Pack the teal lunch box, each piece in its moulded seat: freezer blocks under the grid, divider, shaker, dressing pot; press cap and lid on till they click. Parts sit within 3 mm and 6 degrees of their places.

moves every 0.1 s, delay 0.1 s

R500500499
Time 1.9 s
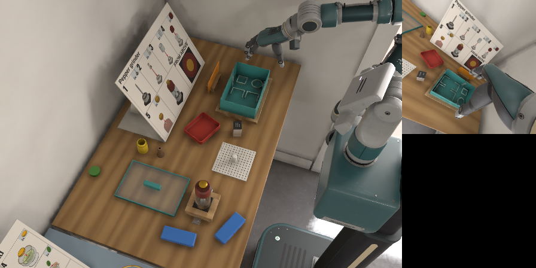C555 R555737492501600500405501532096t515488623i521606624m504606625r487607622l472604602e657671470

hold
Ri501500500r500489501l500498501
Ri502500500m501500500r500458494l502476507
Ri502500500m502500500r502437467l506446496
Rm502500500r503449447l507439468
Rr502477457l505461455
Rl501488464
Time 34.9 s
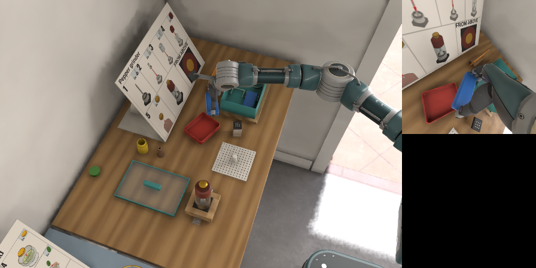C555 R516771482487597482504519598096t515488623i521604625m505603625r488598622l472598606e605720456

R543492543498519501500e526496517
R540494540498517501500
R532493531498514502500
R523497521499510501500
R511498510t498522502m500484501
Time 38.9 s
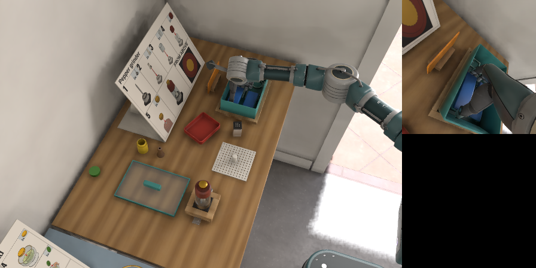C555 R535789499495599484534517592096t515488623i522604625m505603625r488598622l472598606e608726458

R501500500t500501500i500499500m500500501
Rt500499500i500501500m500501500r500501500l500501500
R501500500t500499500i500502500m500502500r500502500l500502499
R501499499t500499500i500501500m500502500r500503500
Rt500498499i500502499m500503500r500504500l500503498
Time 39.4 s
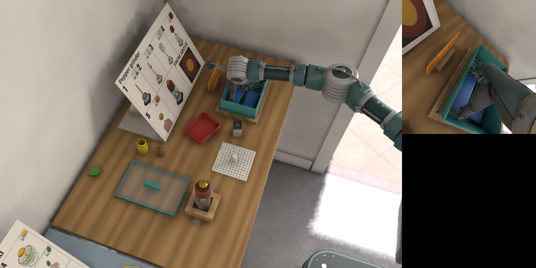C555 R535789500495599484534517592096t515485622i521605624m505605625r488599622l472599605e608727458

Rt500496498i500505497m500506498r500510498l499509494
Rt500498498i500504498m500504498r500509498l499510494
Ri500505498l499508495
Ri500504498
Rt499499498
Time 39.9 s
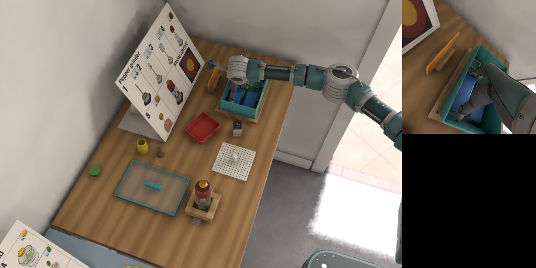C555 R535789500494598484534517592096t515484621i521607624m504610623r488609620l471607600e608727458

Rt499498498
Rt499496497
hold
Rt500500499l501500500
Rt501502502
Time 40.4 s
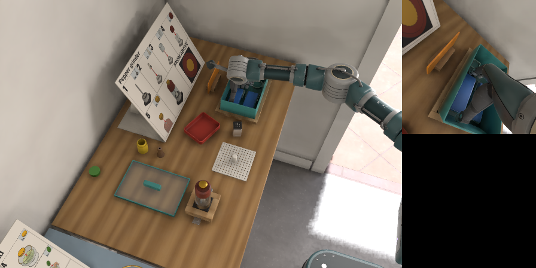C555 R535789500494598484534517592096t514482618i521605624m504610623r488610620l471608600e608727458

Rt502503502
Rt500502502
hold
hold
hold
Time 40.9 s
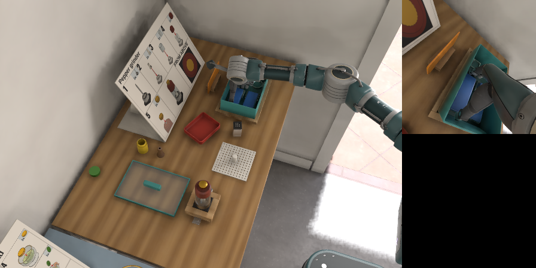C555 R535789500494598484534517592096t515485621i521605624m504610623r488610620l472608600e608727458

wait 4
R502499498
hold
hold
hold
R500496499
R500494500
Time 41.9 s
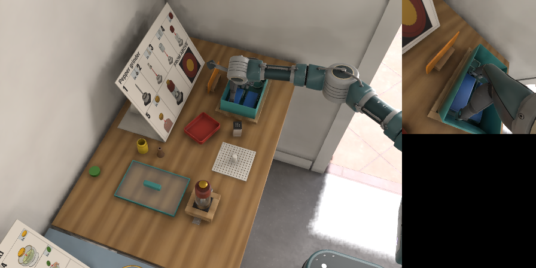C555 R535789500494598484534517592096t515485621i521605624m504610623r488610620l472608600e609727458

R501491501
R502490502
R502485501
R502480500
R501473499
